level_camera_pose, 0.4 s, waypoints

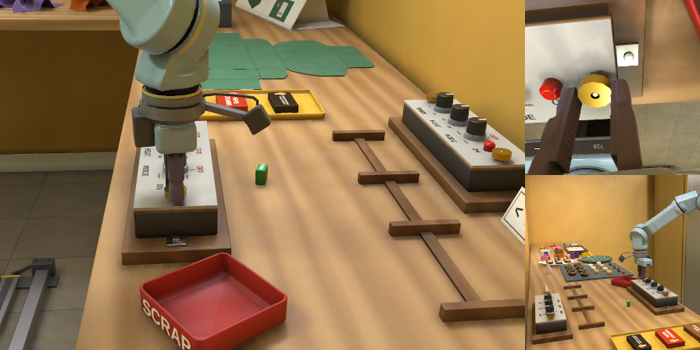R -89 317 643, 0 100 1, 25 1 -97, 25. Camera 398, 1 42 91, 100 -3 0
R478579411500600501525501403025

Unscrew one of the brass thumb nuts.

R479579412500600501579500438018
